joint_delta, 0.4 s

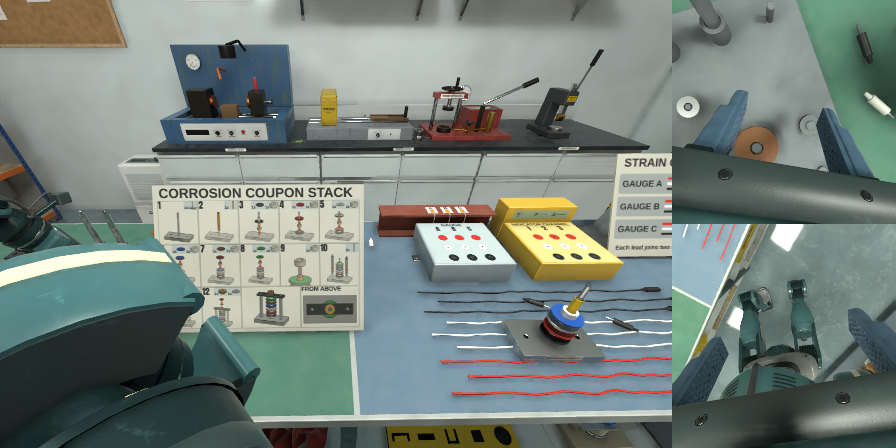R joints 132 30 -81 93 -48 114 -104, 335 -110 450, 0 0 -100, 0 -100 0, 110. L joints 100 128 -102 56 -66 70 -66, 53 794 79, 48 10 -87, 21 -98 1, 64. Torso joints 397. Base. Head 44 34. Camera 93 61 504, 60 57 -56, 69 -72 0

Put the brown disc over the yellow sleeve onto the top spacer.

L517511485432514518432500 B500500500
